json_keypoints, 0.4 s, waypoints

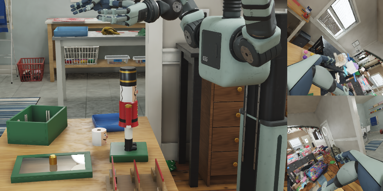R 544 -256 452, 90 26 -35, 29 -96 4, 81, tips 13 -10 103, 18 89 104, 3 90 105, -11 90 102. L 564 210 475, 93 -35 12, -37 -88 30, 81, tips 13 11 103, 20 -89 104, 5 -89 105, -8 -34 55. Base. Camera 839 1337 530, -31 -92 -25, -95 32 0
{"right": {"points": [436.1, -287.1, 493.4, 529.9, -208.2, 449.7, 559.0, -304.4, 454.1], "thumb": [12.5, -10.3, 103.3], "index": [17.8, 89.0, 104.3], "middle": [3.3, 89.6, 105.3], "ring": [-10.6, 89.9, 102.2]}, "left": {"points": [452.7, 252.3, 460.5, 545.3, 165.6, 489.6, 582.8, 254.0, 459.9], "thumb": [12.6, 10.6, 103.2], "index": [19.8, -88.9, 104.3], "middle": [5.3, -89.5, 105.3], "ring": [-8.5, -33.7, 55.3]}, "base": [0.0, 0.0, 0.000]}

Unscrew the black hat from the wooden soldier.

{"right": {"points": [436.7, -285.7, 491.8, 525.4, -203.1, 444.5, 558.9, -297.9, 448.8], "thumb": [12.5, -9.3, 103.8], "index": [17.8, 88.0, 104.8], "middle": [3.3, 88.6, 105.3], "ring": [-10.6, 88.9, 102.2]}, "left": {"points": [450.3, 254.6, 473.0, 542.5, 164.5, 482.4, 578.5, 249.7, 457.5], "thumb": [12.6, 4.0, 104.2], "index": [19.8, -80.9, 105.3], "middle": [5.3, -82.8, 105.3], "ring": [-8.5, -33.3, 55.8]}, "base": [0.0, -0.2, 0.000]}
